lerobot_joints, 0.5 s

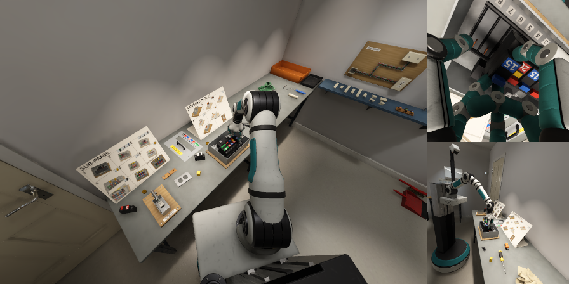R joints 14 52 82 2 45 -120, 673 -146 134, 3 2 -100, -25 97 1, 49, tips 0 -61 147, 41 -13 148, -12 -17 93, -10 12 150, -15 -4 150. Torso joints 830. Base. Camera 19 168 921, 62 -15 -77, -23 -97 0
{"j1.pos": 14.0, "j2.pos": 51.6, "j3.pos": 81.6, "j4.pos": 1.9, "j5.pos": 45.5, "j6.pos": -119.7, "grip.pos": 31, "thumb_x.pos": 0.0, "thumb_y.pos": -61.1, "thumb_z.pos": 146.6, "index_x.pos": 41.1, "index_y.pos": -12.9, "index_z.pos": 147.7, "middle_x.pos": -12.0, "middle_y.pos": -16.7, "middle_z.pos": 93.4, "ring_x.pos": -9.5, "ring_y.pos": 12.2, "ring_z.pos": 149.9, "little_x.pos": -14.7, "little_y.pos": -4.0, "little_z.pos": 149.7, "t1.pos": 829.7, "forward.pos": 0.0, "left.pos": 0.0, "turn_left.pos": 0.0}

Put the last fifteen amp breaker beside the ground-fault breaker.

{"j1.pos": 13.9, "j2.pos": 53.4, "j3.pos": 81.5, "j4.pos": 2.0, "j5.pos": 43.7, "j6.pos": -119.6, "grip.pos": 29, "thumb_x.pos": 0.0, "thumb_y.pos": -61.4, "thumb_z.pos": 146.5, "index_x.pos": 30.6, "index_y.pos": -9.9, "index_z.pos": 145.2, "middle_x.pos": -12.3, "middle_y.pos": -16.9, "middle_z.pos": 93.8, "ring_x.pos": -4.7, "ring_y.pos": 8.5, "ring_z.pos": 147.5, "little_x.pos": -8.4, "little_y.pos": -3.5, "little_z.pos": 147.4, "t1.pos": 829.8, "forward.pos": 0.0, "left.pos": 0.0, "turn_left.pos": 0.0}
